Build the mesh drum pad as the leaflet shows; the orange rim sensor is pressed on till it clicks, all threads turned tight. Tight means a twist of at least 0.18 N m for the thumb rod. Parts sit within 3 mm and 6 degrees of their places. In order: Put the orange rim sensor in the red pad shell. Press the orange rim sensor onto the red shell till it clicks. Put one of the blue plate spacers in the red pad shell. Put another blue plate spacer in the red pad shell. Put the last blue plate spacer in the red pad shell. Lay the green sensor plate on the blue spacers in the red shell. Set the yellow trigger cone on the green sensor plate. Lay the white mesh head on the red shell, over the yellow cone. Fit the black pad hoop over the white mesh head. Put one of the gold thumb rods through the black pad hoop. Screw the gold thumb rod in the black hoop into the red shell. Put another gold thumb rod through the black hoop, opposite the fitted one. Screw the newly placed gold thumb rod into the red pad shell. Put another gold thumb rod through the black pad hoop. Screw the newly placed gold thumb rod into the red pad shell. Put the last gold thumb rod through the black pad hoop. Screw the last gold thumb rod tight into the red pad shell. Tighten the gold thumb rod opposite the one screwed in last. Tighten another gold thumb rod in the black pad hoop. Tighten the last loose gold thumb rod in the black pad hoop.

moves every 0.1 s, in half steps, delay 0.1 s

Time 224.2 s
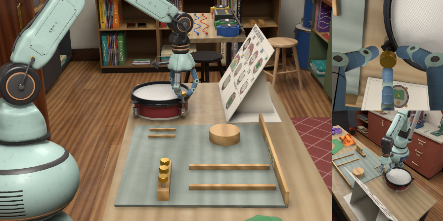C522 R513642647501600499524500597031t500476646i520512646m480512647e443538619

R500500500498388499500
R500500500500390500500
R500500500497388500500
R500500500497390500500
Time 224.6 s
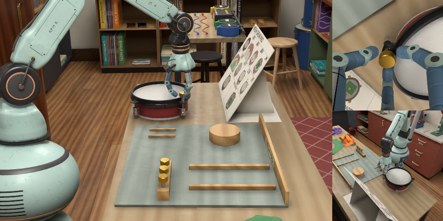C522 R513642647501600500444501583031t500476646i520512646m480512647e443538619

R500500500497388500500
R500500500500392500500
R500500500500398500500
R500500500498436499500
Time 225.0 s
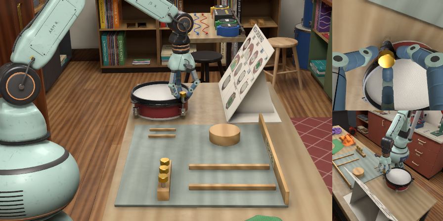C522 R513642647501600499401501516031t500476646i520512646m480512647e443538619

R500500500498476499500
hold
hold
R500500500500504500500t500505500i496498500m504497500
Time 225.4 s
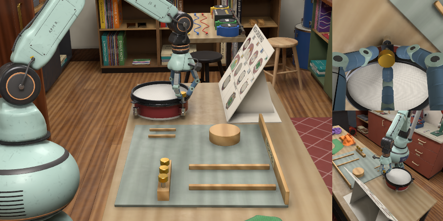C522 R513642647501600499401501487031t500476646i520512646m480512647e442538619

R500502500502512501500
R500502500502550501500m504497500
R500500500500588500500t500501499i499499499m502499499
R500500500500606500500t500505498i495497498m506497497
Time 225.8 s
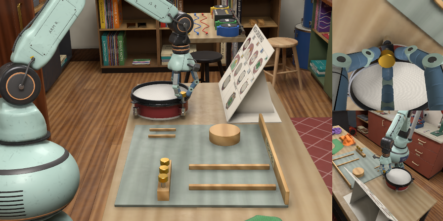C522 R513642647501600500400501504024t500479647i517510646m483510647e443539619

R500500500503610500500t500509496i490494495m511493494
R500500500503612500500t500512495i487493493m514491492
R500500500501610498500m512491493
R500500500500610500500
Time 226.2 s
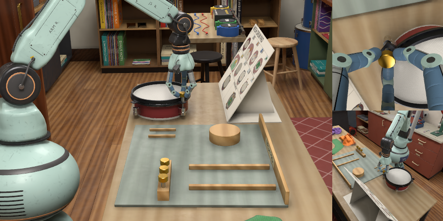C522 R513642648501600500434501575020t500481646i515509645m484510646e443539619

R500498497502608501500t500509496m512490493
R500498497503608500500
R500498497503612500500
R500498497503610500500
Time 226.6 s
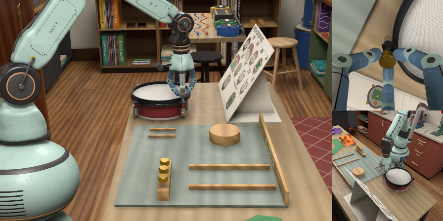C522 R513642648501600499509501600020t500482646i515509645m484510646e443539619

R500498497500610500500
R500498497500612500500
R500498497503610500500
R500498497503612500500
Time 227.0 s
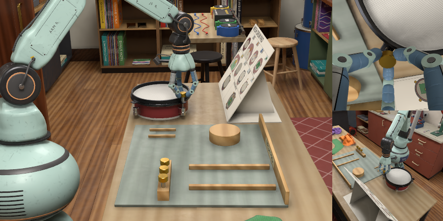C522 R514642648501600499579500561020t500482646i515509645m485511646e443539619

R500498497501612498500
R498498499501610498500
R497498498503610500500
R497498498503610500500m510489493
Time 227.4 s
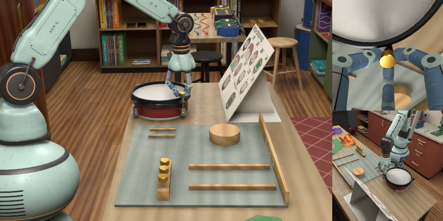C522 R514642648501600499598499483020t500482646i515509645m485510646e443539619

R498498499500610500500
R498498499500612500500
R497498498503612500500
R497498498503610500500
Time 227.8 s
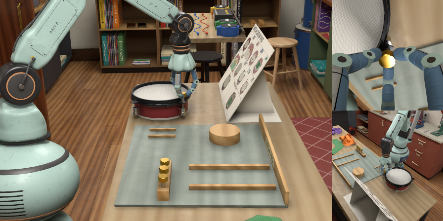C522 R514642648501600499554499416020t500482646i516509645m485510646e443539619

R498498499501608498500
R498498499500612500500
R497498500501612498500
R497498500501610498500
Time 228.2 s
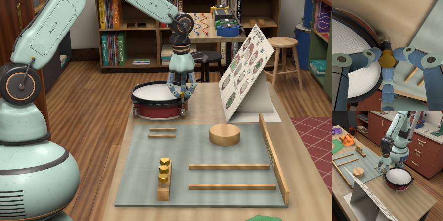C522 R514642647501600499475499403020t500481646i516508645m485509645e443539619

R497498500503602500500
R500498500502566501500
hold
Rt500508496i489496495m507491495
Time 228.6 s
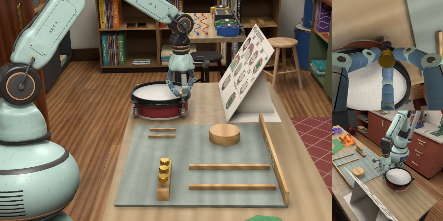C522 R514642647501600500419501441020t500481646i515508645m485509646e443539619

Rt500507497i492498496m505492496
hold
hold
R499496502t500507497i493496496m507493496
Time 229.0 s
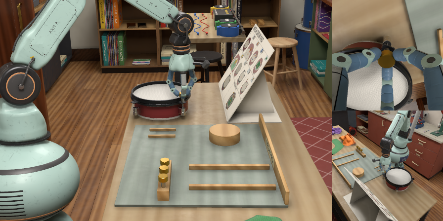C522 R514642647501600499419500442021t500481646i514509645m483509646e443539619

hold
Ri492495496m508493496
Rt500509496i491495495m509492495
Rt500510496i489494494m511491494
hold
Rt500505498i494497497m506495497
R499496502500496500500t500499500i501500500m499500500
R499496502500470500500t500498500i502501500m498501500
R499496502498430499500t500497500i502501500m497501500
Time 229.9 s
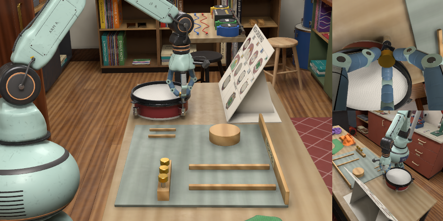C522 R514642647501600499421500439022t500480646i516510645m483509646e443539619

R500498500498400499500m498501500
R500500500499392502500
R500502500499392502500
R500502500497390500500
